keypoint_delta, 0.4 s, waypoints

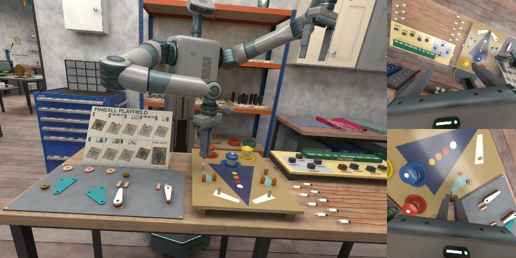R 70 330 727, 0 100 0, -67 0 -75, 15. L 483 -81 839, 0 100 0, -87 0 -49, 128. Base. Camera 452, 2 30 95, 100 -7 0

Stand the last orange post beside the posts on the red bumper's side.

R502508501490499488510499510 L499500500 B500500500
